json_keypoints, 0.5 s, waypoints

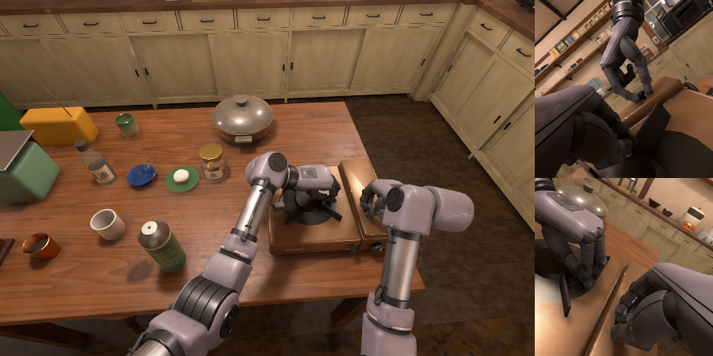R 646 -148 827, 2 15 -99, 95 30 6, 8, tips 15 36 125, 22 63 125, 5 55 126, -11 40 66, -27 38 60. L 674 -53 802, 17 -48 -86, -26 82 -51, 0, tips 15 -47 122, 21 -53 126, 5 -49 125, -11 -41 62, -27 -38 57. Base. Head 14 52. Camera 234 19 1406, 60 15 -78, 25 -97 0
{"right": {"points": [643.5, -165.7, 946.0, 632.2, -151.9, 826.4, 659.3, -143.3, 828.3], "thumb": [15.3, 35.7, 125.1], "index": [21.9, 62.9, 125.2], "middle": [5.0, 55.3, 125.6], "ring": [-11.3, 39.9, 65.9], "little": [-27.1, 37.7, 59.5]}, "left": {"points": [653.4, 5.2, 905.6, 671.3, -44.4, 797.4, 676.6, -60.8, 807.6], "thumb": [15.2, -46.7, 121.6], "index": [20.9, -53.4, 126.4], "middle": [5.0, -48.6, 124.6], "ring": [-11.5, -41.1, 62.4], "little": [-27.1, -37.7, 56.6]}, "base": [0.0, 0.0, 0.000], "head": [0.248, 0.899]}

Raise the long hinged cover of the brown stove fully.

{"right": {"points": [642.4, -168.0, 945.9, 634.6, -152.0, 826.8, 653.6, -145.9, 828.0], "thumb": [20.0, 74.6, 104.5], "index": [19.8, 43.1, 118.0], "middle": [5.0, 37.0, 115.1], "ring": [-11.3, 39.9, 62.9], "little": [-27.1, 37.7, 56.5]}, "left": {"points": [650.4, 4.1, 893.3, 666.6, -44.7, 784.4, 672.0, -61.1, 794.4], "thumb": [16.2, -47.9, 121.5], "index": [19.9, -45.3, 123.4], "middle": [5.0, -45.0, 123.4], "ring": [-11.5, -41.0, 62.5], "little": [-27.3, -37.6, 56.7]}, "base": [0.0, 0.1, 0.000], "head": [0.250, 0.899]}
